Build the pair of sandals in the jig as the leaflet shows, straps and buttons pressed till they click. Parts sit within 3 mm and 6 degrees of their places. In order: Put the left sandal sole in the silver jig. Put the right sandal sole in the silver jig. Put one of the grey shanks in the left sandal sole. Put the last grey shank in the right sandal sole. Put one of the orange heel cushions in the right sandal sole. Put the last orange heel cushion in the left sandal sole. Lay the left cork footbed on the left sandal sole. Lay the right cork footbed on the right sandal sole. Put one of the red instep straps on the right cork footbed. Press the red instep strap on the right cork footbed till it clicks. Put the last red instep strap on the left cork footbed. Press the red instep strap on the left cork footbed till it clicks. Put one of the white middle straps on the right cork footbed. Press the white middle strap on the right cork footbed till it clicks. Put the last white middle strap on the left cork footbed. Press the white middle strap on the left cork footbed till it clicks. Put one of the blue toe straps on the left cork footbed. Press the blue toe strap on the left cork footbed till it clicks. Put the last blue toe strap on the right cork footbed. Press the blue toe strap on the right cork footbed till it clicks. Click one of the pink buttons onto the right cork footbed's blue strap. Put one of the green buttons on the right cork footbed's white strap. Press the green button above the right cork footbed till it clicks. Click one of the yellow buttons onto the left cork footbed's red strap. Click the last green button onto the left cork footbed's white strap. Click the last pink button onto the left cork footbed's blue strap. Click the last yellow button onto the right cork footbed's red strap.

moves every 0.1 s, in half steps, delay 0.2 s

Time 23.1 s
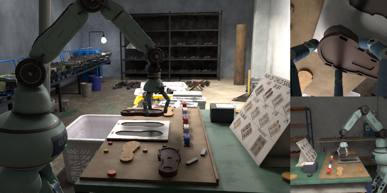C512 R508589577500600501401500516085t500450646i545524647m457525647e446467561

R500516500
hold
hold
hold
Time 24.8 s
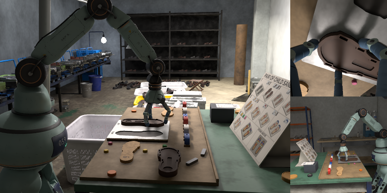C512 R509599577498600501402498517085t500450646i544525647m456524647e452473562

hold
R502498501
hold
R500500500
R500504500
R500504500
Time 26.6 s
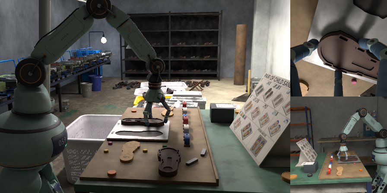C512 R509599577498600501402498517085t500450646i544525647m457524646e452472562

hold
R500500500
R500502500
R500504500
R500504500
R500506500
R500508500
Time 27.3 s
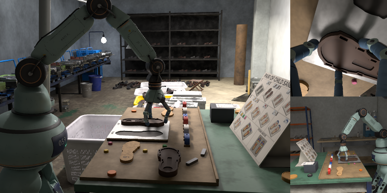C512 R509599577498600501402498517085t500450646i545525647m457525646e452473562

hold
hold
hold
R498494499
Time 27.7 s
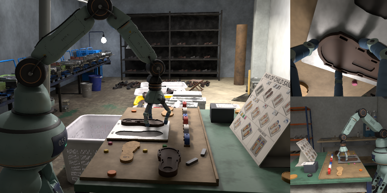C512 R509600577498600501402498517085t500450646i545525647m457525646e452473562

R498488499
R500490500
hold
hold
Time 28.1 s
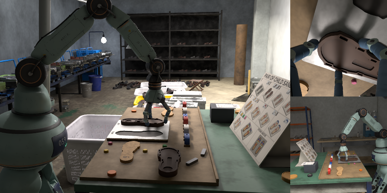C512 R509599577498600501402498517085t500450646i545525647m457525646e452473562

hold
R500502500
hold
R500504500
R500504500
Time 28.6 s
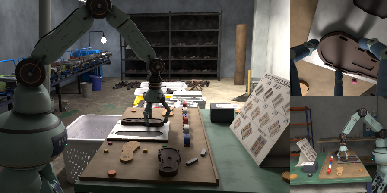C512 R509599577498600501402498517085t500450646i545525647m457525646e452472562

R500506500
R499508502
hold
hold
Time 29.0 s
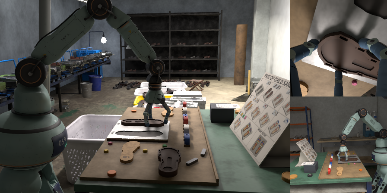C512 R509600577498600501402498517085t500450646i545525647m457525646e452473562

hold
R500500500t500505500i489496499m509496499
Rt500501500i499500500m500500501
Rt500498500i502501500m498501500
Rt500496500i503502500m497502500
Rt500492500i506504500m494503500
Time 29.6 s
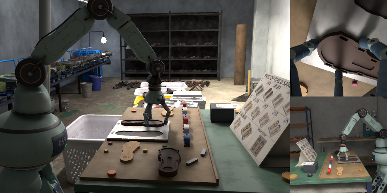C512 R509601577498600501401498517086t500450647i545525647m456526647e452473562

Rm495503500
Rt500496500i502502500
hold
hold
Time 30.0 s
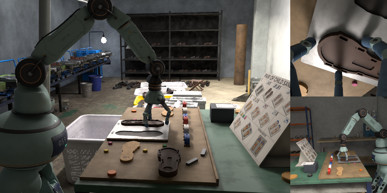C512 R509601577498600501402498517099t500442647i551529647m451528647e452473562

R500496500
R500490500
R500486500
R500488500
R500494500
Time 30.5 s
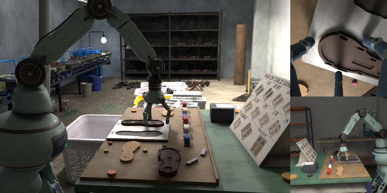C512 R509600577498600501402498517101t500442647i551529647m450529647e452473562

hold
hold
R500484500
R500470496500502500500
